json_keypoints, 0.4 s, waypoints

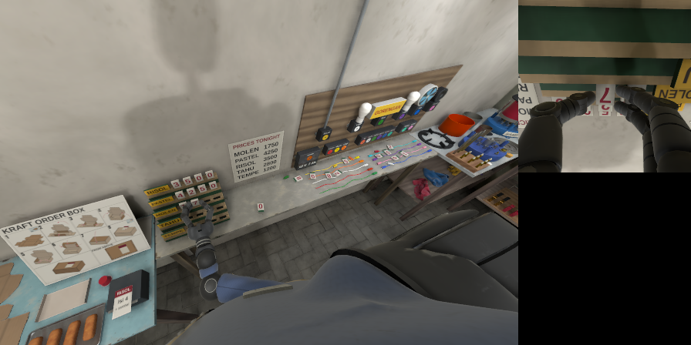R 641 103 145, 100 2 4, -2 100 5, 32, tips 0 -27 176, 15 28 177, -15 28 177. Base. Head -21 49. Camera 126 -31 885, 61 -23 -75, -36 -93 0
{"arm": {"points": [521.6, 100.9, 140.0, 642.1, 77.4, 144.0, 640.9, 129.5, 146.3], "thumb": [0.0, -26.7, 175.6], "index": [15.2, 27.9, 177.4], "middle": [-15.2, 27.8, 177.5]}, "base": [0.0, 0.0, 0.000], "head": [-0.363, 0.851]}

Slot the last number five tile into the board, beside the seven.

{"arm": {"points": [495.7, 62.6, 138.6, 615.8, 33.0, 139.7, 615.2, 92.4, 150.8], "thumb": [0.0, -31.7, 176.1], "index": [15.2, 30.9, 177.4], "middle": [-15.2, 30.8, 177.4]}}
